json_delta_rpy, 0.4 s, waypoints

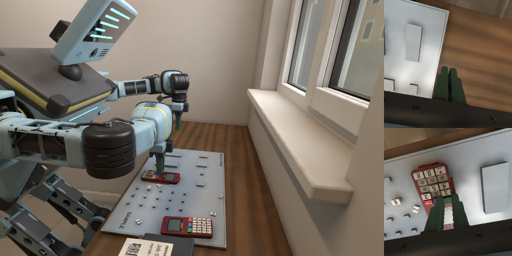R 443 9 40, 0 0 -100, 2 100 0, 14. L 463 271 114, 0 0 -100, 2 100 0, 3. Base. Camera 613 -682 460, -8 94 -34, 99 10 4

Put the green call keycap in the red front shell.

{"right": {"position": {"x": -0.7, "y": -0.2, "z": -1.1}, "rotation": {"roll": -0.1, "pitch": -0.3, "yaw": -0.1}, "grip": 0.27}, "left": {"position": {"x": -0.4, "y": -0.2, "z": -0.2}, "grip": 0.06}, "base": {"forward": -0.1, "left": -0.5, "turn_left": 0.0}}
